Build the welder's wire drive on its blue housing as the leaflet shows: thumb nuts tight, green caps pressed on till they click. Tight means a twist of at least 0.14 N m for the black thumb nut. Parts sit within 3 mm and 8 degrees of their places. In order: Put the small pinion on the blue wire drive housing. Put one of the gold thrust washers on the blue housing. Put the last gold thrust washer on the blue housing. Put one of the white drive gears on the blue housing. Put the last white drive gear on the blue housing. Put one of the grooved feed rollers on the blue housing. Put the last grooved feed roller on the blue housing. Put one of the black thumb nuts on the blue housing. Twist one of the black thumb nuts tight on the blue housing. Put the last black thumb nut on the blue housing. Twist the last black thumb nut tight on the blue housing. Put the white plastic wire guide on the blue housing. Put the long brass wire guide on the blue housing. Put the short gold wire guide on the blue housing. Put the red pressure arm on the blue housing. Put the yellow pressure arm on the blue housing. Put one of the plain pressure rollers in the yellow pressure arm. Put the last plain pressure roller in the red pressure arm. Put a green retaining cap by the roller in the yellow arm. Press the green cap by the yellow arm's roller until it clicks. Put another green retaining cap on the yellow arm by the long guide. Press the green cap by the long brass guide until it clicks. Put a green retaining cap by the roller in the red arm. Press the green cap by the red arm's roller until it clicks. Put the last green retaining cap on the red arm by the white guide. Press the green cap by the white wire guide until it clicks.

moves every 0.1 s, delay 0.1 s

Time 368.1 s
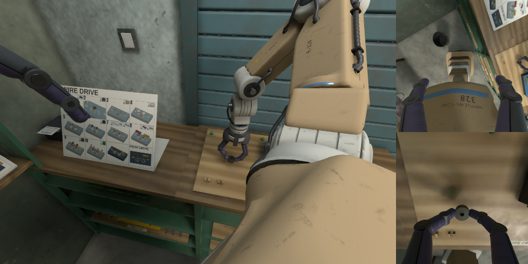C541 R539624357499600500597501476022t500480646i500519646e565505345 L456530278500600500558500581126t500575646i500426647e459480210 E446540

R566480495500501499500
R567481496500501499500
R567482496
R568483495500501499500
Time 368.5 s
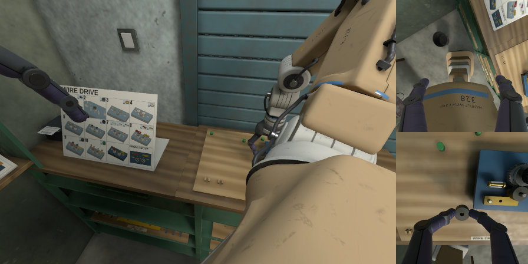C541 R566616356499600500597501474022t500480646i500519646e577496331 L456529278500600500558500581126t500575646i500426647e459481210 E446540

R567485495
R564488495500501499500
R558492496500501499500
R546498497
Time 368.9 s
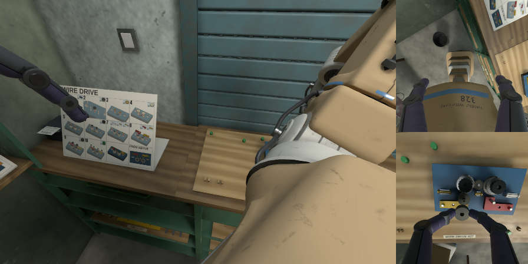C541 R593610355499600501596501473022t500480646i500519646e583493321 L456530278500600500558500581126t500575646i500426647e459481210 E446540

R536503497
R519507498
R507508498500501499500
R501505499
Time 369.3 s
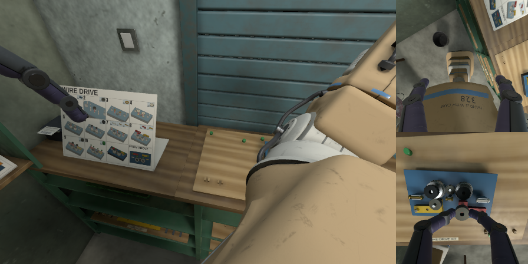C541 R608612354499600500596501473022t500480646i500519646e587497321 L456530278500600500558500581126t500575646i500426647e459481210 E446540

hold
hold
hold
hold
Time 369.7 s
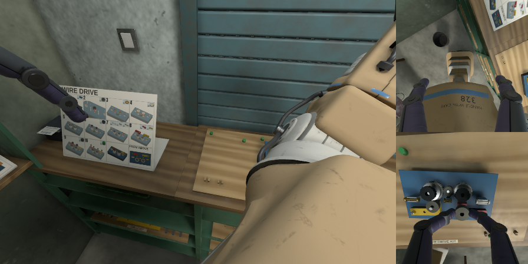C541 R608613354500600500596500472022t500480646i500519646e588498322 L456530278500600500558500581126t500575646i500426647e459481210 E446540

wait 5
R500500498
R500502498
R500503499
R500504499
R500504499
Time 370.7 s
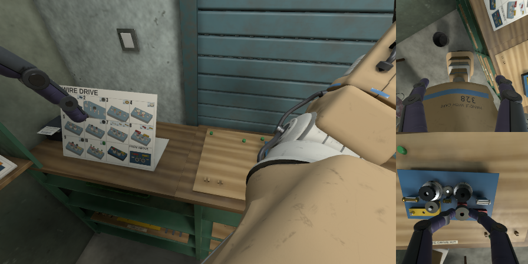C541 R608615354500600500596500472022t500480646i500519646e588499322 L456530278500600500558500581126t500575646i500426647e459481210 E446540

R500504499
R500504499
R500504498
R500504498
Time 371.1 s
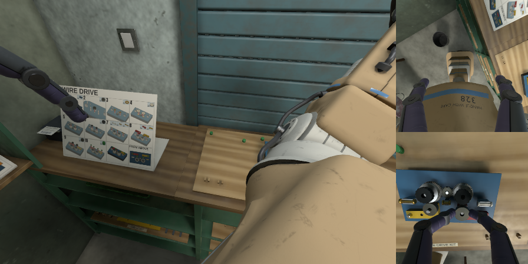C541 R608617355500600500596500472022t500480646i500520646e589501323 L456530278500600500558500581126t500575646i500426647e459481210 E446540

R500505498
R500505499
R500503499
hold
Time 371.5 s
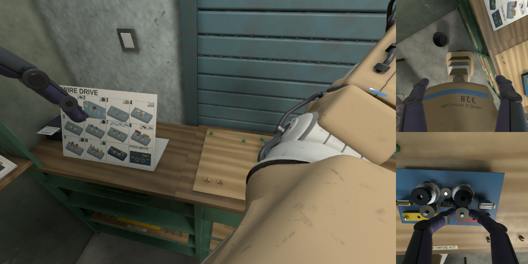C541 R608620354500600500596500472022t500480646i500520646e590502324 L456530278500600500558500581126t500575646i500426647e459481210 E446540

hold
Rt500508498i500488496
Rt500503499i500496499
Rt500499500i500501500
Rt500497500i500503500
Rt500495500i500505500
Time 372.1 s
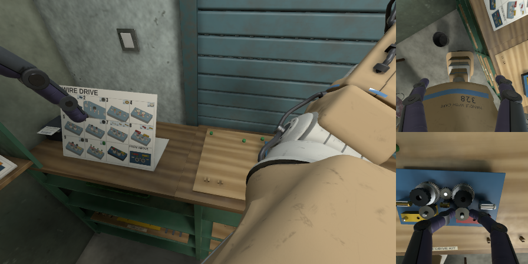C541 R608620354500600500596500472024t500479646i500521646e590503325 L456529278500600500558500581126t500575646i500426647e459481210 E446540

hold
hold
hold
Rt500499500
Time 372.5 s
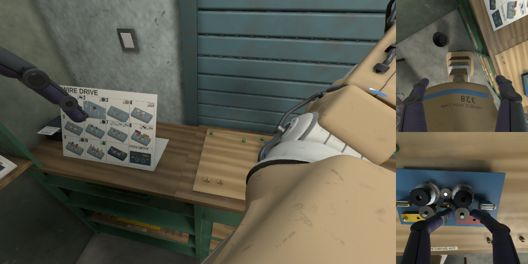C541 R608620354500600500596500472034t500475646i500525647e590503325 L456530278500600500558500581126t500575646i500426647e459481210 E446540

R501497498
R501494498
R500485499
R499476500500501500500t500505500i500495500
R495474505500507500500
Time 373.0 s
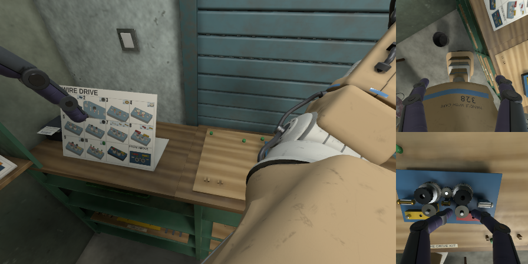C541 R608616355500600500596500472035t500474646i500525647e589501323 L456529278500600500558500581126t500575646i500426647e459481210 E446540

R489478513500515500500t500501500i500499500
R483488523500528500500t500504499i500493498
R479496531500538501500t500501500i500499500
R478500532500543501500t500505499i500493498
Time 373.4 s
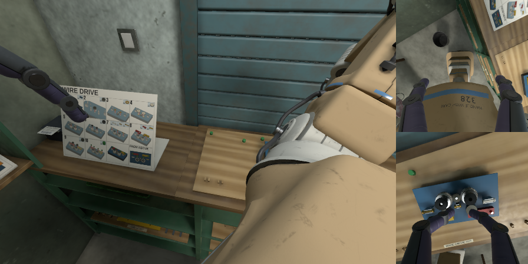C541 R603610362501600500584500446024t500479646i500520646e586497323 L456530278500600500558500581126t500575646i500426647e459481211 E446540

R478500530500545500500t500508498i500489497
R479499527500546500500t500499501i500502501
R480499526500545500500t500496501i500505502
R482503525501545500500
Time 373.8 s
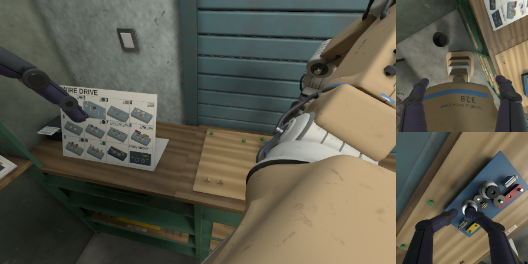C541 R594610375500600500534500406016t500482645i500515645e586502329 L456530278500600500558500581126t500575646i500426647e459481210 E446540

R482508525501545500500
R482513525501545500500
R482517525500544500500
R481519525500540500500
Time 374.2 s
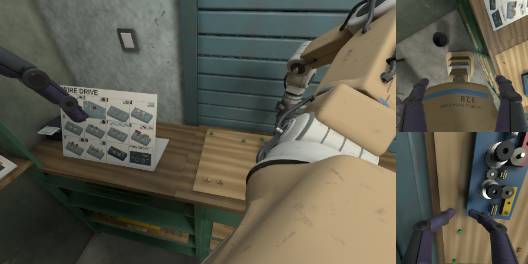C541 R586614386500600500470500405024t500479646i500520647e586511336 L456529278500600500558500581126t500575646i500426647e459480210 E446540

R483517522500533500500
R487514517501524500500
R494509509501513500500
R498503502501506500500
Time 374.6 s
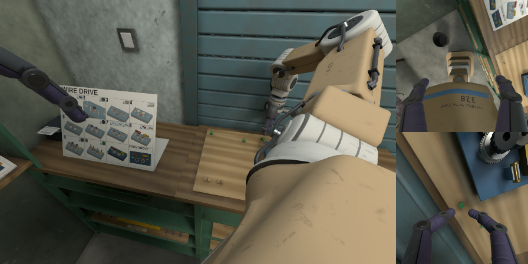C541 R580622395500600500433500426024t500479646i500520647e583523344 L456530278500600500558500581126t500575646i500426647e459480210 E446540

R499500499
hold
hold
hold
hold
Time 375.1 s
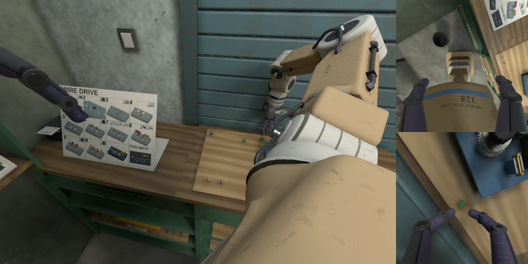C541 R580623395500600500431500428024t500479646i500520647e583524346 L456529278500600500558500581126t500575646i500426647e459480210 E446540

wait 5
R501507497
R501517497
R501519498
R501516498500500499500
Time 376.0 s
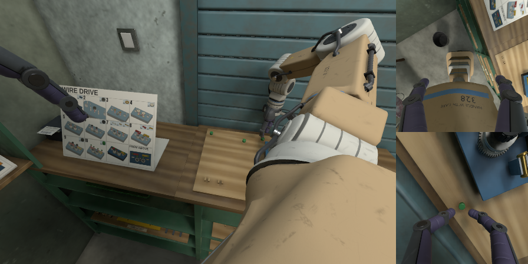C541 R580626395500600500431500428024t500479646i500520647e583527346 L456529278500600500558500581126t500575646i500426647e459480210 E446540

R500511498
R500506498t500505500i500495500
R500502498
Rt500505500i500495500
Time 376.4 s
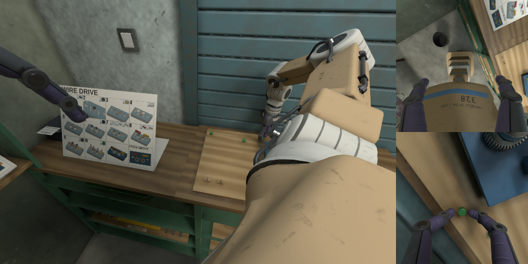C541 R580632395501600500431500428023t500480646i500519647e582530347 L456529278500600500558500581126t500575646i500426647e459480210 E446540

Rt500505500i500495500
Rt500505500i500495500
Rt500505500i500494500
Rt500501499i500495498
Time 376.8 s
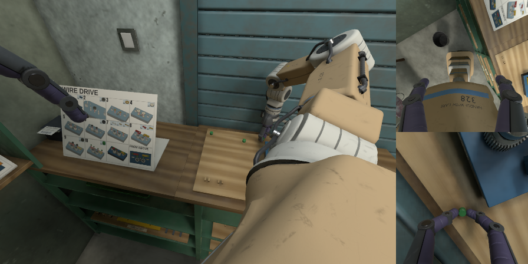C541 R580632395500600500431500428013t500486646i500516647e583531348 L456529278500600500558500581126t500575646i500426647e459480210 E446540

Rt500504498i500490496
Rt500507496i500485493
Rt500509496
Ri500487495
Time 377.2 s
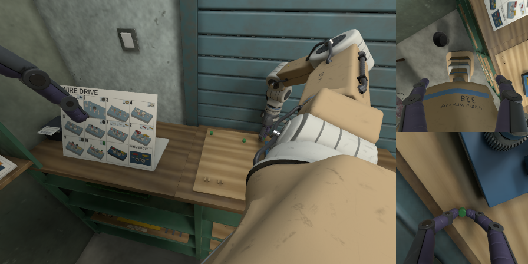C541 R580632395500600500431500428011t500486646i500514646e582531348 L456530278500600500558500581126t500575646i500426647e459481210 E446540

hold
hold
hold
R500498497
hold
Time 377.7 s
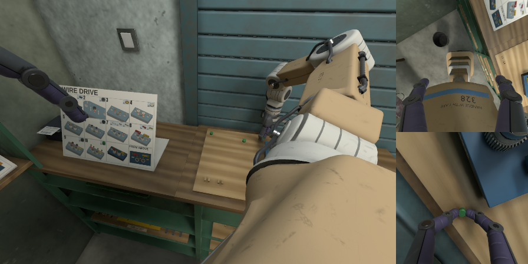C541 R580632395501600500431500428010t500487646i500513646e582531348 L456529278500600500558500581126t500575646i500426647e459480210 E446540

hold
hold
R501486497
R501473495
R505464483500503500500
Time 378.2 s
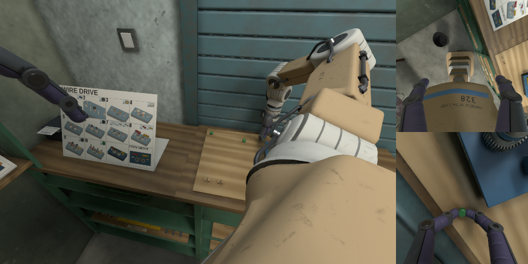C541 R580631395501600500431500428010t500487645i500514646e583529347 L456529278500600500558500581126t500575646i500426647e459480210 E446540

R509462469500507501500
R514461455500512501500
R517464447500514500500
R518474445499514500500
